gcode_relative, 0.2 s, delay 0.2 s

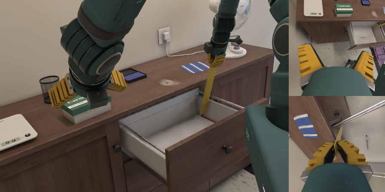R 226 -703 315, 15 -37 -92, -43 81 -39, 1. L 519 10 499, 36 -65 -67, -86 -51 3, 87. Camera 308 532 734, 17 -89 -42, -99 -15 -8

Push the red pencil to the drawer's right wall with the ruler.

T1 G91 G1 X-1.6 Y1.4 Z-4.1 A-2.1 B0.2 C5.8 S0.3
T2 G91 G1 X0.0 Y0.0 Z0.0 A0.0 B0.0 C0.0 S87.0
